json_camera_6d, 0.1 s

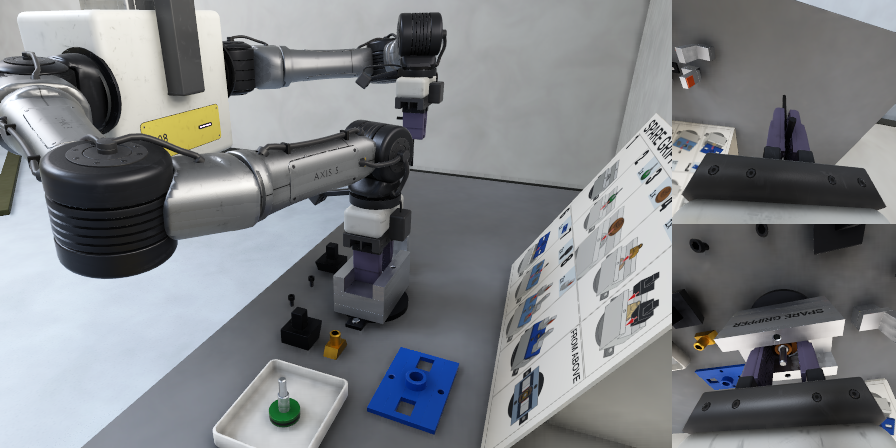R 54 63 682, 1 92 40, 44 -36 82, 30. L 150 -177 907, 2 92 40, 40 -37 84, 5. Base. Camera 390, -2 -92 -40
{"right": {"position": [0.054, 0.063, 0.682], "rotation": [-0.899, -0.165, 0.406, 0.438, -0.361, 0.823], "gripper": 0.030}, "left": {"position": [0.150, -0.177, 0.907], "rotation": [-0.915, -0.145, 0.375, 0.402, -0.373, 0.836], "gripper": 0.005}, "base": [0.000, 0.000, 0.000]}

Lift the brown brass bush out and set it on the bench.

{"right": {"position": [0.054, 0.063, 0.682], "rotation": [-0.899, -0.165, 0.406, 0.438, -0.361, 0.823], "gripper": 0.000}, "left": {"position": [0.150, -0.177, 0.907], "rotation": [-0.915, -0.145, 0.375, 0.402, -0.373, 0.836], "gripper": 0.000}, "base": [0.000, 0.000, 0.000]}
